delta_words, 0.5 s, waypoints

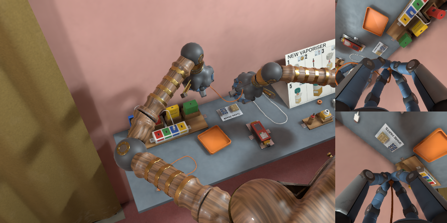R 254 1203 1001, -36 86 35, -89 -20 -42, 5, tips 0 -13 177, 13 0 178, 1 12 177, -12 0 178. L 79 1076 937, 14 96 26, -96 20 -22, 3, tips 0 10 178, 16 0 178, 0 -12 178, -13 0 178. Base. Camera 1425, -5 80 60, 100 6 0

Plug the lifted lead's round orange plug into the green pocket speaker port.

R left 104 up 22 near 21 tipaway 3 ccw 12 tipright 8 close 5t500518487i469500478m498475483r530499479 L left 140 down 148 near 24 tipnear 3 ccw 6 tipleft 4 close 3t500481487i469499479m500531478r530499479 B500500500
